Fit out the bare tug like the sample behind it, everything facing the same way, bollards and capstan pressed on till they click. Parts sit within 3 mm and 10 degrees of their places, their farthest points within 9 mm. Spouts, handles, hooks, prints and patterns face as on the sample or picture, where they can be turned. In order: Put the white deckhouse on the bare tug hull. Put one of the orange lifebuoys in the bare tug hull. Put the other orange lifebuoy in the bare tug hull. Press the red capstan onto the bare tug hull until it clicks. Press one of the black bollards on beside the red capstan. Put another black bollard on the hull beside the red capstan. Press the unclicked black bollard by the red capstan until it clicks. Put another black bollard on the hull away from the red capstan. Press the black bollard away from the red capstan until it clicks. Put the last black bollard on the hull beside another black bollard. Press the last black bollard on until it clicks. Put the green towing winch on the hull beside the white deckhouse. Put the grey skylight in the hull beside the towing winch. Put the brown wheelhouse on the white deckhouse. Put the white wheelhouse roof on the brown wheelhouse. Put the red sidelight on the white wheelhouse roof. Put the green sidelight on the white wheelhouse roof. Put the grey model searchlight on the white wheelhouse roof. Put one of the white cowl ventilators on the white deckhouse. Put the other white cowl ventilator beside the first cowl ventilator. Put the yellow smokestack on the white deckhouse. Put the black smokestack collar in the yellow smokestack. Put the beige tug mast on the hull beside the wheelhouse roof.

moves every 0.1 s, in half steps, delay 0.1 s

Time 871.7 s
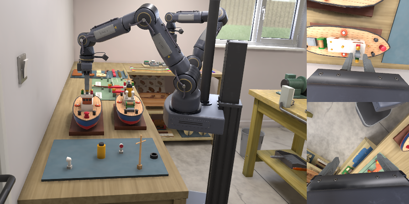C517 R534567749500600500442500419110e603503712 L428593602500600500517500401029e498506579

L553468421
L558496411
L561520408
L560532410
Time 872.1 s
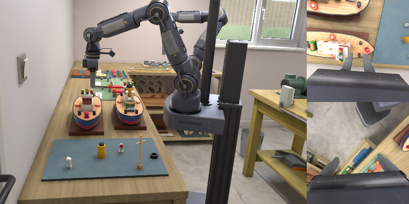C517 R534567749500600500442500419110e603503712 L438590587500600500517500401029e507501571

L560538410
L559542413
L559546413
L557546415
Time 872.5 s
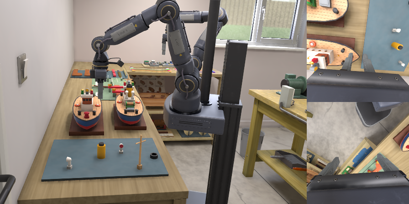C517 R534567748500600500442500419110e603503712 L449599569500600500517500401029e515499564

L557548415
L558548417
L558550417
L556550418
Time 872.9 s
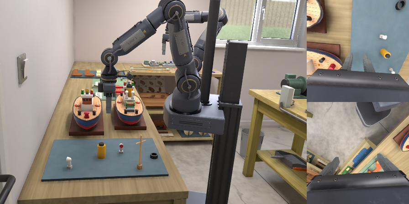C517 R534567748500600500442500419110e603503712 L461609551500600500517500401029e520499560

L557556415
L553554421
L548554431
L537552444
